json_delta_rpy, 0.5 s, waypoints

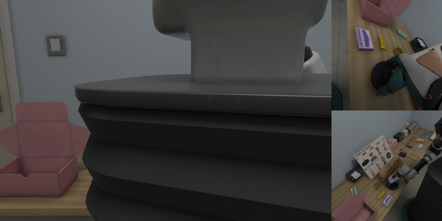R 244 -330 19, 1 0 -100, 94 -35 1, 95, tips 16 -6 124, 21 103 125, 4 105 125, -13 100 122, -28 98 106. Base. Camera -49 328 387, 35 -92 -18, -93 -35 -2

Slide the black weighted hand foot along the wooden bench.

{"arm": {"position": {"x": 11.5, "y": 0.5, "z": 1.3}, "rotation": {"roll": 0.1, "pitch": 0.4, "yaw": -0.1}, "grip": 0.84, "thumb": {"thumb_x": 1.6, "thumb_y": 49.9, "thumb_z": -3.0}, "index": {"index_x": -1.2, "index_y": -26.0, "index_z": 3.7}, "middle": {"middle_x": 0.1, "middle_y": -12.2, "middle_z": 1.3}, "ring": {"ring_x": 0.8, "ring_y": -6.9, "ring_z": 1.0}, "little": {"little_x": 0.4, "little_y": 1.8, "little_z": -0.4}}, "base": {"forward": 0.1, "left": 0.0, "turn_left": 0.0}}
